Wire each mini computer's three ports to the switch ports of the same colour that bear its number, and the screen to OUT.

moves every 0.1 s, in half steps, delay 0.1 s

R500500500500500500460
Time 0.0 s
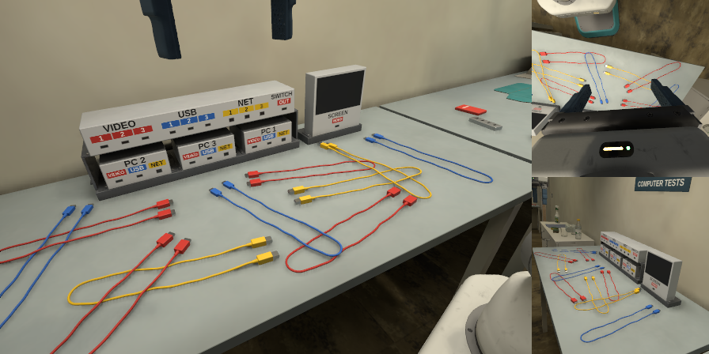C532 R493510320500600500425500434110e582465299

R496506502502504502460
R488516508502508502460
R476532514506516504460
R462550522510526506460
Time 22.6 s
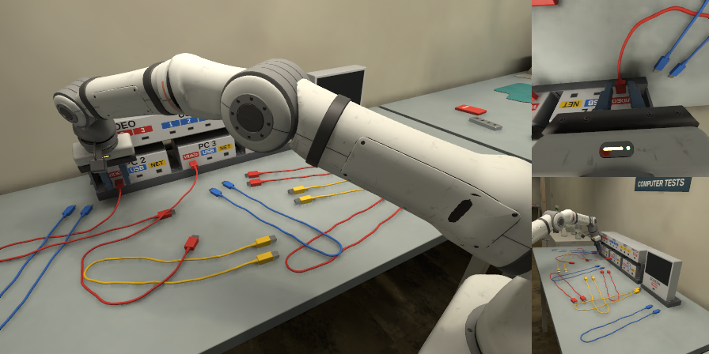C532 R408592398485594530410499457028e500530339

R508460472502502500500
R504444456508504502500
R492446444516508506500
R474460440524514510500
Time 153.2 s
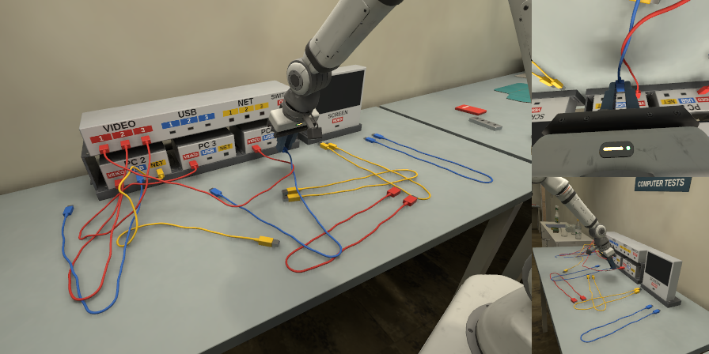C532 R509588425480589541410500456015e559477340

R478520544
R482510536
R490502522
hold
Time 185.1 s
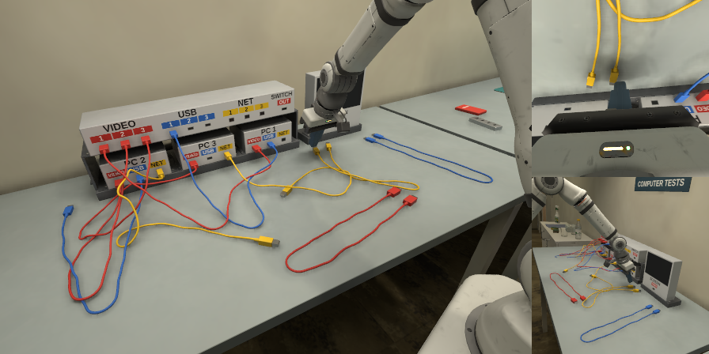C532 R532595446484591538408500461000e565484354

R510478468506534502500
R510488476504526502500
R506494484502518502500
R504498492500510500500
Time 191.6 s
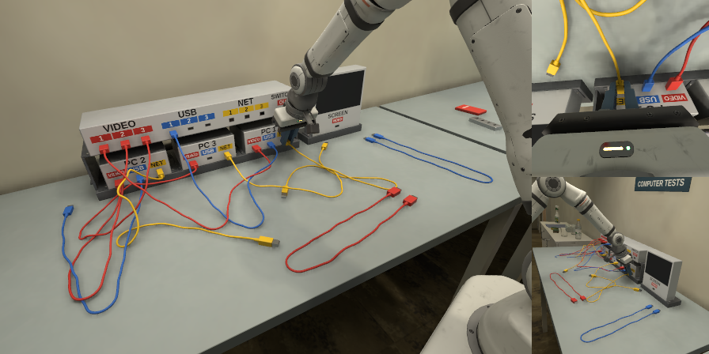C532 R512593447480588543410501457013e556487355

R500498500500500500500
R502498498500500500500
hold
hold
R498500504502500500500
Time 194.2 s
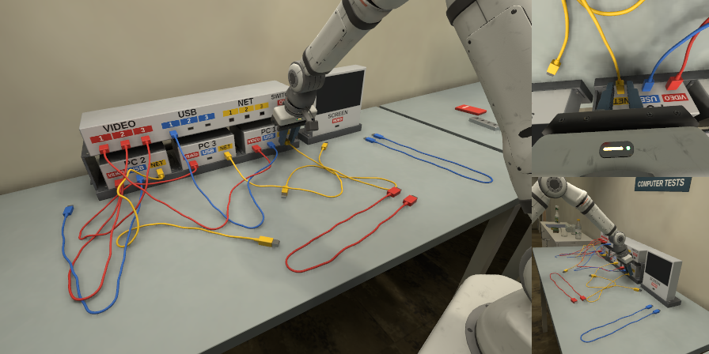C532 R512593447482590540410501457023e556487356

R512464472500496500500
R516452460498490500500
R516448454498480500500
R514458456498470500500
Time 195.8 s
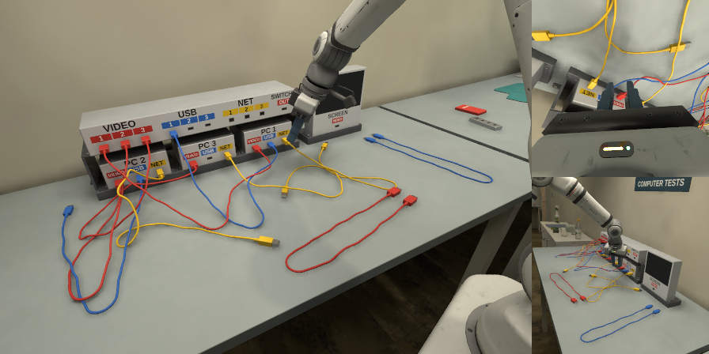C532 R515582427463592512469500405023e565479346

R498502480498462498500
R498502480500460498500
R498502482500460498500
R498500480500462496500
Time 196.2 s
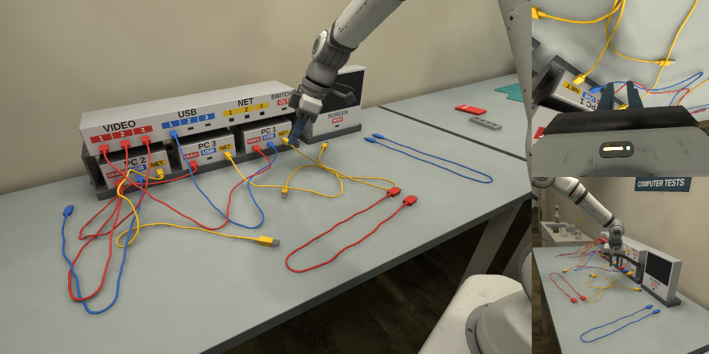C532 R514582423462593501496500400023e565480348

R496500480500462496500
R496500480500462498500
R498502480500460498500
R498502480500460498500
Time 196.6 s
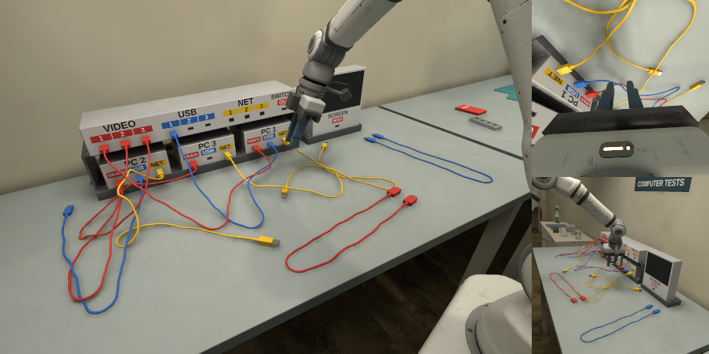C532 R513582419465593492523500403023e564481349

R498502480500462498500
R498500482502462498500
R498500480502462498500
R496500480502460498500
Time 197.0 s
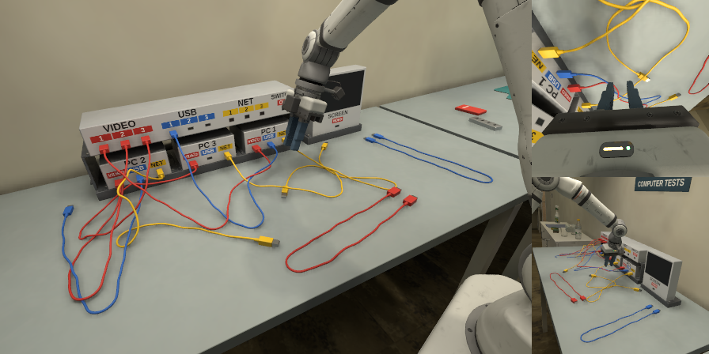C532 R513582415470594483549500413023e562482350

R498502480502460498500
R498504480502462498500
R498510478500462498500
R494520478500464498500
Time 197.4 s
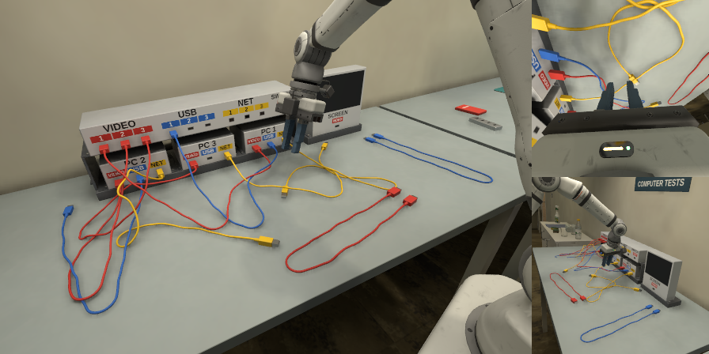C532 R512583411477595477571500429023e560483351

R494530482502470498500
R496534486502484498500
R498528492500494500500
R500516498500498500500
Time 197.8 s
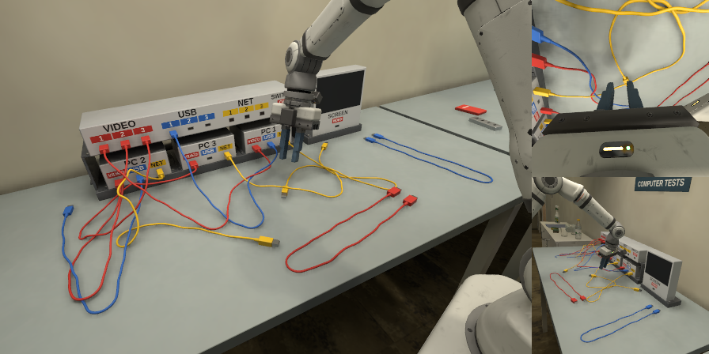C532 R511588407483595474584500445023e557485352

R500506500
hold
hold
hold
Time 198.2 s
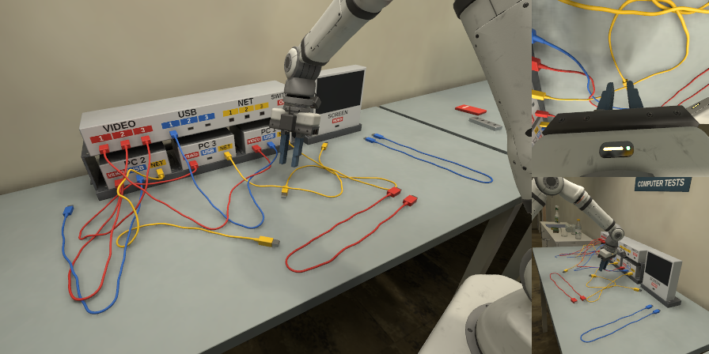C532 R511590407483595474584500446023e556485352

R498510494
R496520490500502500500
R494532486
R494538488
R496538490
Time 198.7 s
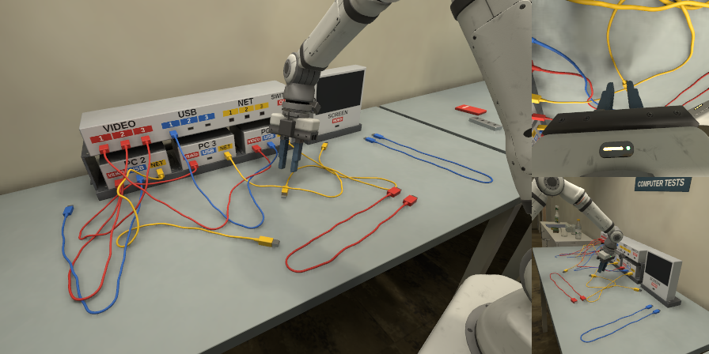C532 R510594406483595474584500445023e555486353

R496534494
R498528498
R500522498500502500500
R502514500
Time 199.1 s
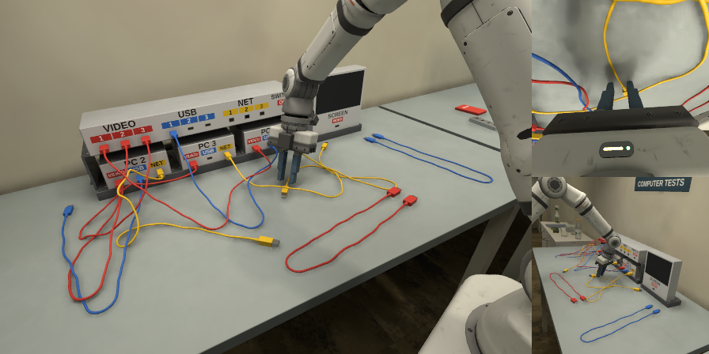C532 R509601404483595474584500445023e554488355

hold
R500500500
R500500500500500500477
hold
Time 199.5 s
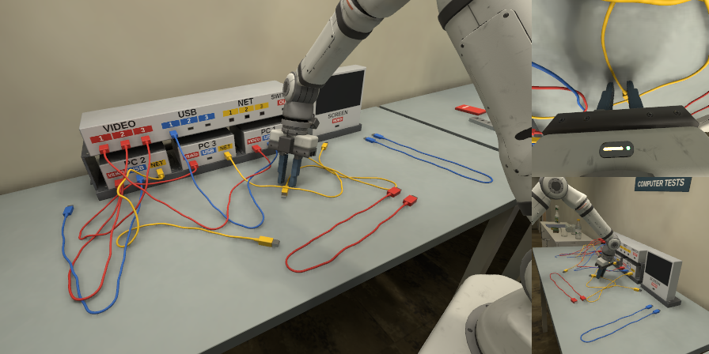C532 R509603404483595474583500444023e553489356

hold
hold
hold
hold
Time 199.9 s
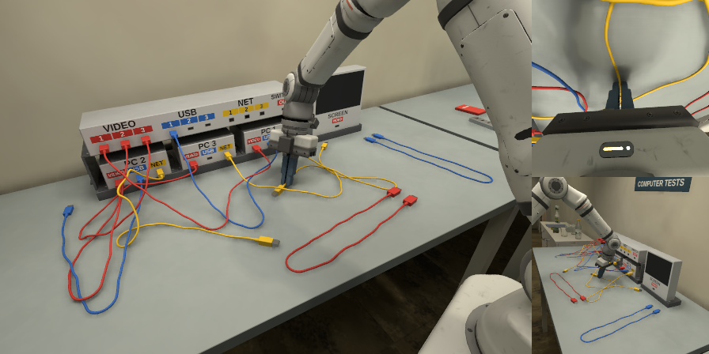C532 R509603404483595474583500444003e553489356

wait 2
R502496502500506500500
R506490508500512500500
R510484514500522500500
R514480518500530500500
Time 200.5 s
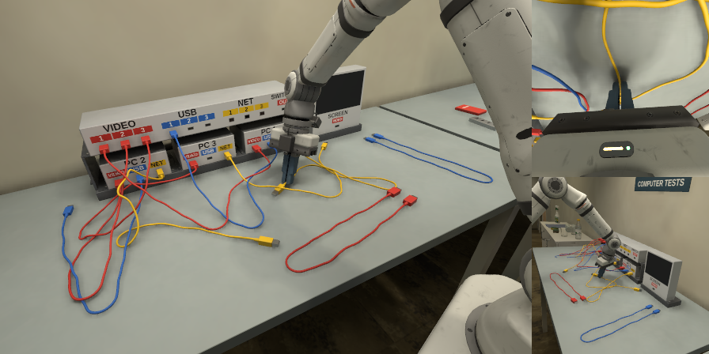C532 R510602405482595475580500440003e554488355

R516482522500534500500
R516486524500536500500
R516494524500538500500
R518498522500538500500
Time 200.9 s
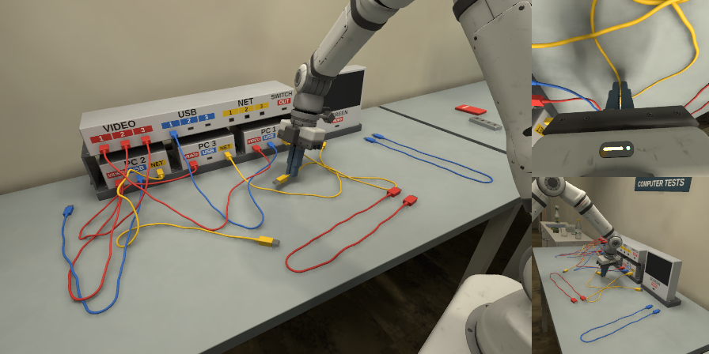C532 R513599409476595480563500422003e558486355

R518506522502538500500
R516512520500534500500
R510516516500526500500
R508516510500518500519
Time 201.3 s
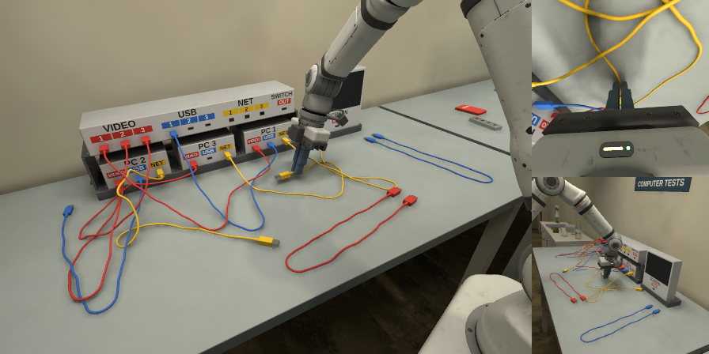C532 R517600414472595487542500409003e560486355

R504510506
R502504502
hold
hold
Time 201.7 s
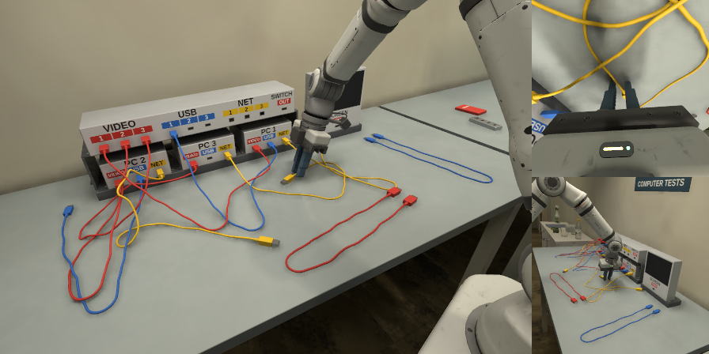C532 R517602415471595488537500407020e561486356

hold
R500496500
R500484500
R500468500500498502500
R500456498498490508500
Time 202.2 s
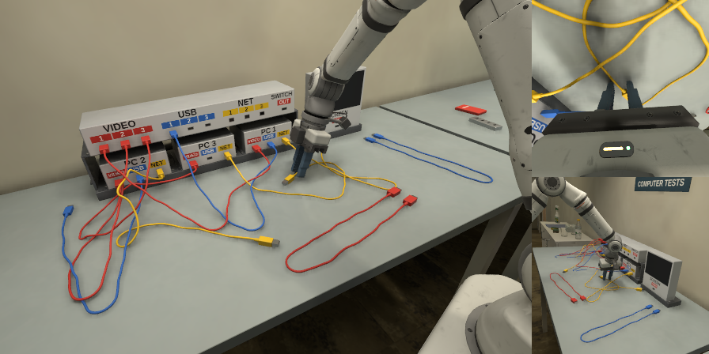C532 R517601415471595488537500407022e561486355

R500454496494480514500
R498462496490472516500
R496472498488470518500
R498482496488470518500
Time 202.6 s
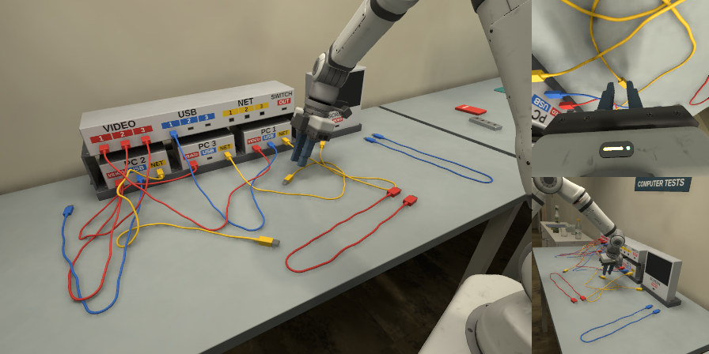C532 R517592414466592482548500412022e563484354

R498488496488472516500
R498492496492478512500
R498496498494488508500
R500496498496494504500
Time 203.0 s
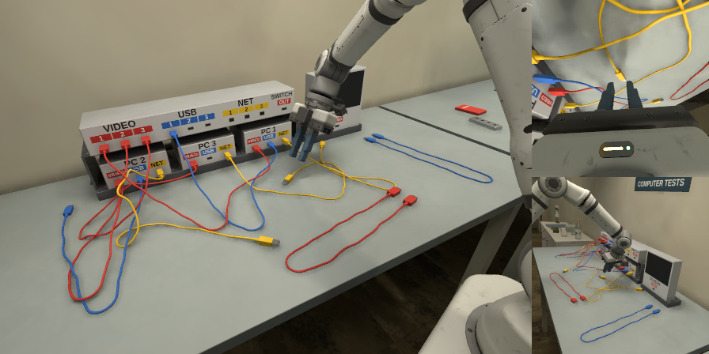C532 R516590413461586468563500423022e564488359

R500498500498496502500
R500500500
hold
hold
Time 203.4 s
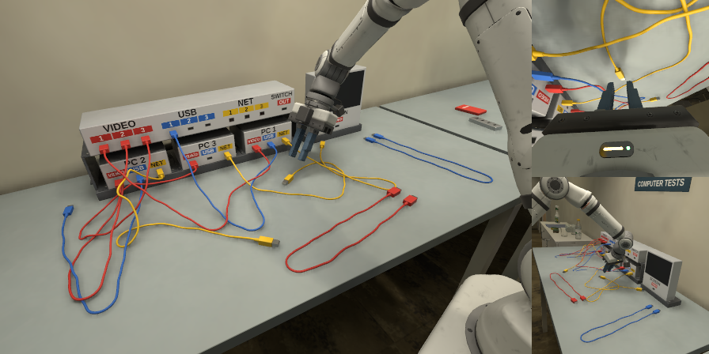C532 R516589413460585465566500425022e564489360

hold
R498504498500496500500
R494508494500490500500
R488516490498480500500
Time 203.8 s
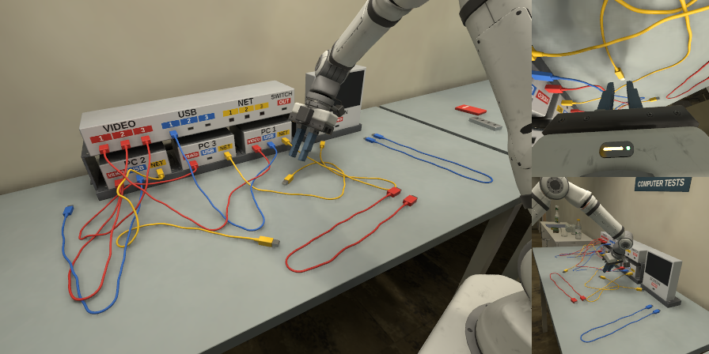C532 R516589413460585465567500425022e564489360

R486522488498474500500
R484526488500470500500
R484526486500470500500
R486528488500476500500
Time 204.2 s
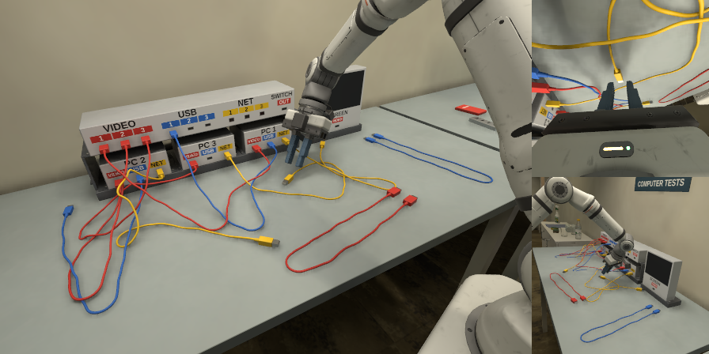C532 R514593411467585458578500437022e560492363

R492532492500486500500
R496532496500494500500
R500526498
R500516500
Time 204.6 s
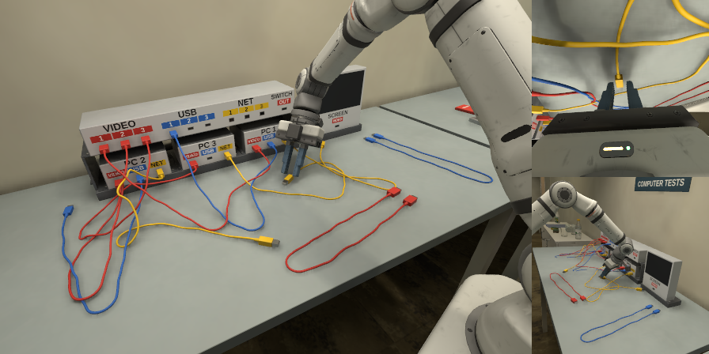C532 R512600409472585455585500447022e556496366

hold
hold
R502498500502500500478
hold
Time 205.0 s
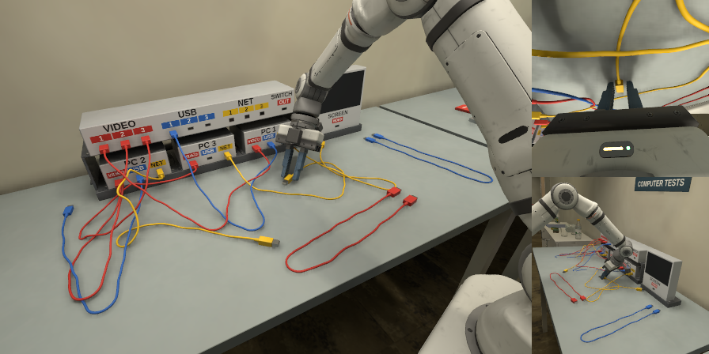C532 R512602409472585455585500447022e556497367

R500498500500500500500
hold
hold
hold
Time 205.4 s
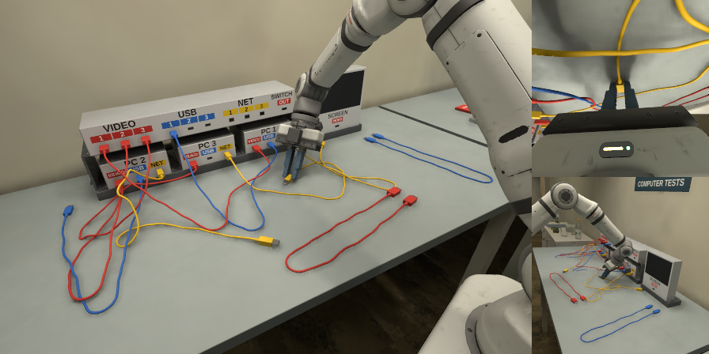C532 R512601409472585455585500447013e556497367

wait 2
R500484500
R500466500500502500500
R500444502500512500500
R500436504500524500500
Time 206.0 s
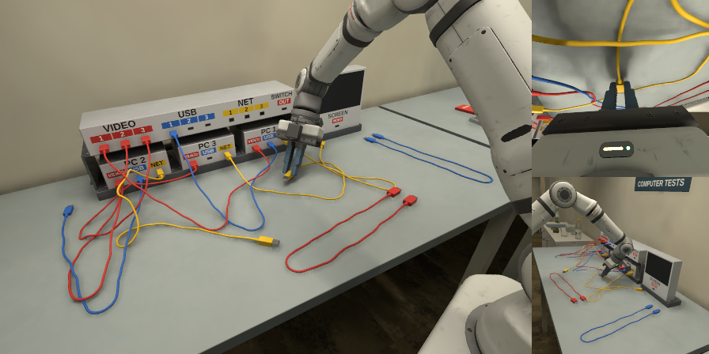C532 R512597409471585455584500446013e557496365

R500440504500534500500
R498450504500538500500
R498458504500538500500
R498464504500538500500
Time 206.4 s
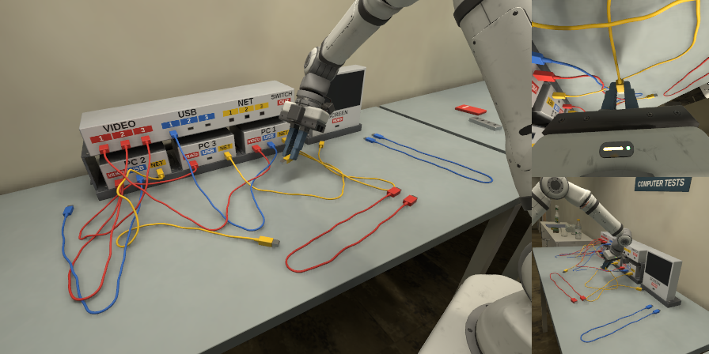C532 R511586410462585463569500428013e561488359

R498466506500540500500
R498468506500540500500
R498468504500540500500
R498468504500540500500
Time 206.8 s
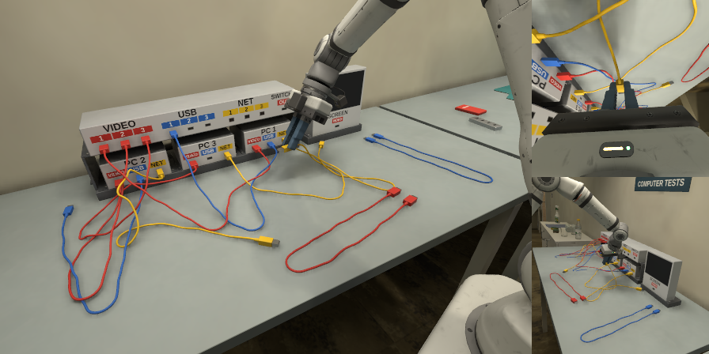C532 R511579411453585475547500412013e565483352

R498470506500540500500
R498472506500538500500
R498474504500538500500
R498476504500538500500
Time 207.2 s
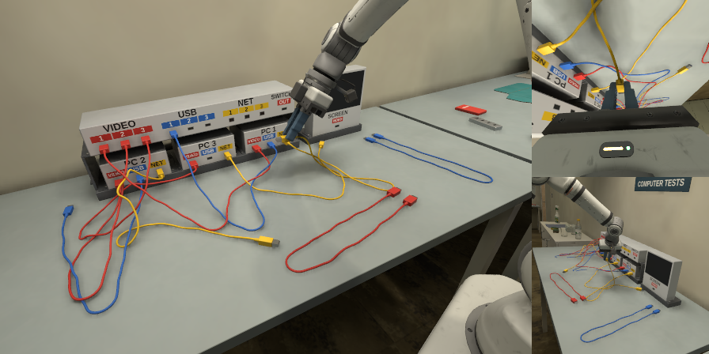C532 R511574413448585489521500402013e568478345

R498478504500540500500
R496480506500540500500
R498482504500540500500
R498484504500540500500
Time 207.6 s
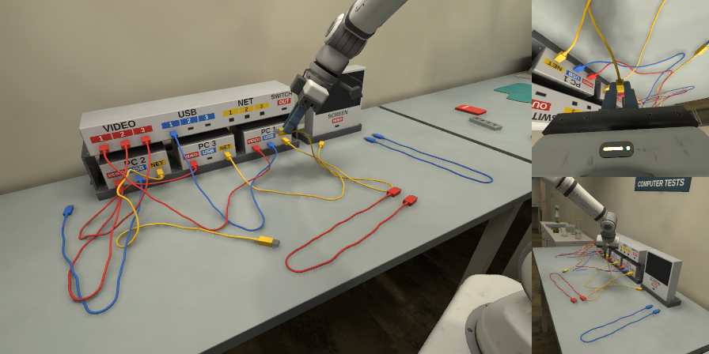C532 R510569414447585503493500400013e570474337

R498486506500540500500
R496488506500538500500
R498490506502538500500
R498492504500540500500
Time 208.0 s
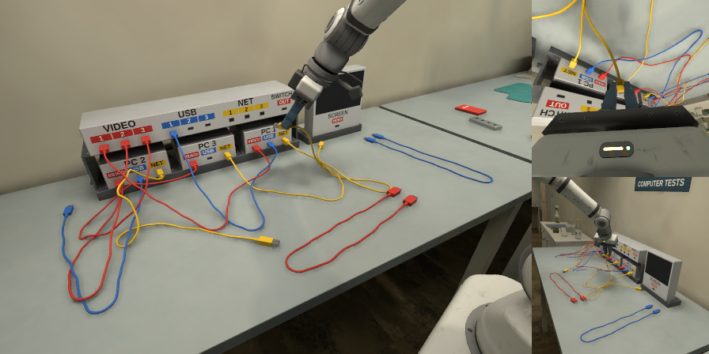C532 R510567415450585517466499406013e571471331

R498492504500540500500
R498494506500540500500
R498498504500538500500
R498498504500540500500
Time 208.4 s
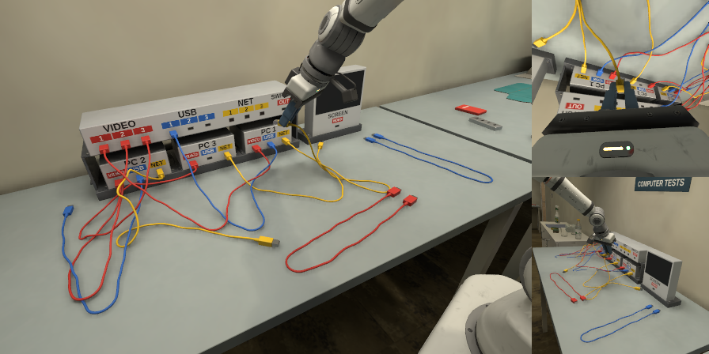C532 R509566416457585531441500419013e571470326

R498498504500540500500
R498498506500540500500
R494498510500540500500
R492500518500540500500
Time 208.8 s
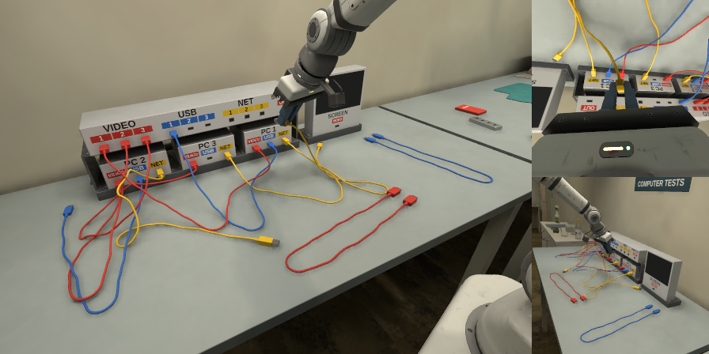C532 R509565417467585541422500438013e570469324

R484506532500534500500
R478514546500526500500
R474516556
R472514554500506502500
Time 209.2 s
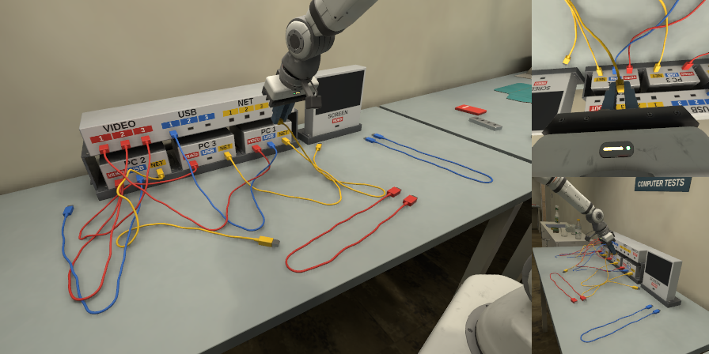C532 R505567424476585547410500456013e565471328

R478508546
R484504536
R490500522
hold
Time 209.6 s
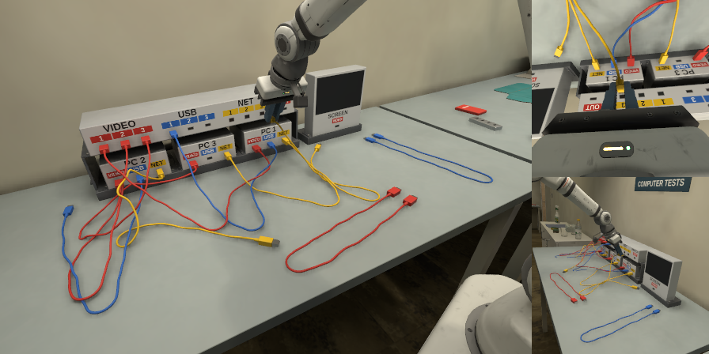C532 R501569433476585548410499457013e560475336

hold
hold
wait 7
R496500508
R490500518
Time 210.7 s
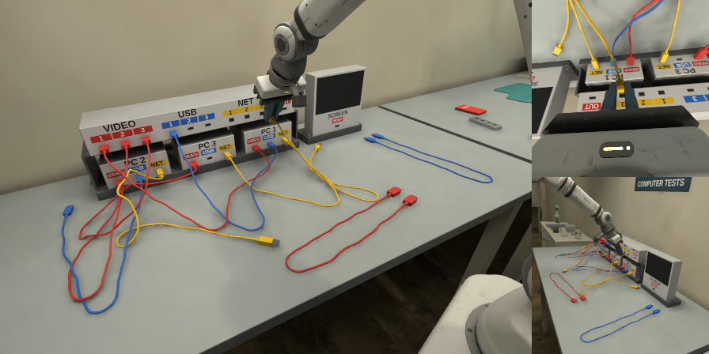C532 R501569433476585548410499457013e559476336

R488502522
R490502520
R492500518502500500500
R492500518
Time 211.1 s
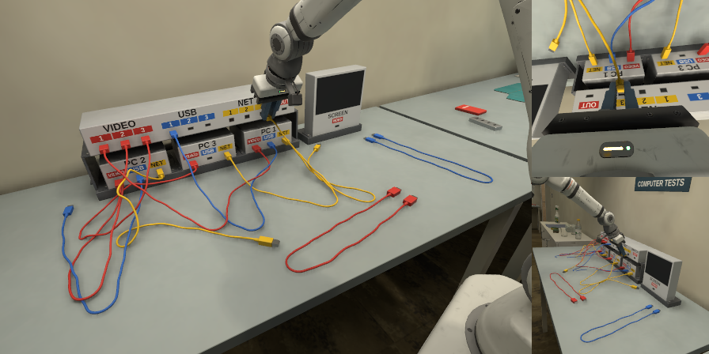C532 R499569437476585548410499457013e558477339

R490502516504500502500
R490502520
R490504520506500502500
R486504526506500502500
